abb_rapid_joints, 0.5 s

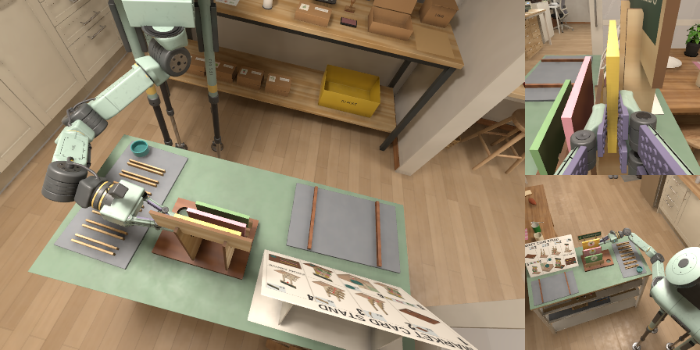R joints 56 73 -60 87 -60 61 -46, 858 27 195, 39 88 -28, 91 -41 0, 8. Torso joints 618. Base. Camera 1077 134 762, -49 17 -85, 16 98 10
MoveAbsJ [56.3,73.3,-60.3,86.8,-60.0,61.4,-45.8], vmax, fine, tool0;
g_MoveTo 8.4;
Set_torso [618.1];
Set_base [0.0,0.0,0.0];

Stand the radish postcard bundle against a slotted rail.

MoveAbsJ [56.6,71.8,-60.9,87.1,-60.5,61.2,-46.9], vmax, fine, tool0;
g_MoveTo 0.0;
Set_base [-0.1,0.1,0.0];
